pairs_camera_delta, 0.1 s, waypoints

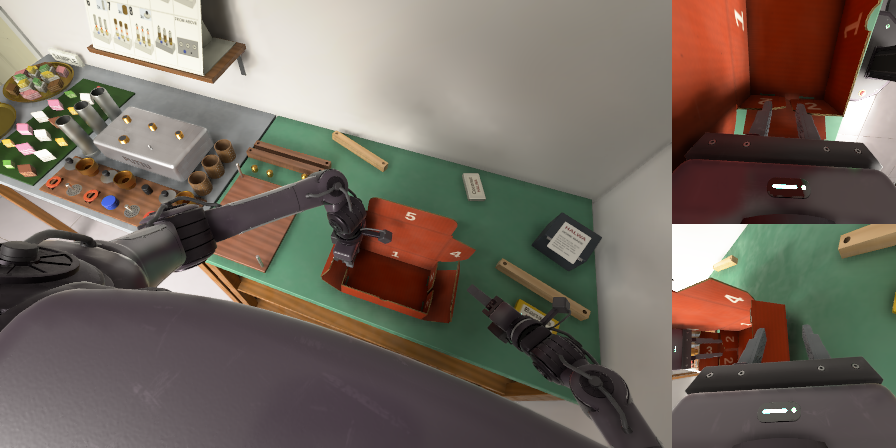R 350 175 737, -22 -32 92, 75 54 37, 53. L 45 88 832, 11 52 85, -36 82 -45, 34. Base. Camera 840, 0 -51 -86

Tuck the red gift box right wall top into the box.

R: position x=-11 y=+16 z=+37 rotation rx=+2.0 ry=-5.2 rz=+3.1 | L: position x=-2 y=+9 z=+7 rotation rx=-0.8 ry=-0.2 rz=+0.3 grip=+1 | base forward=+0 left=+0 turn_left=+0.0
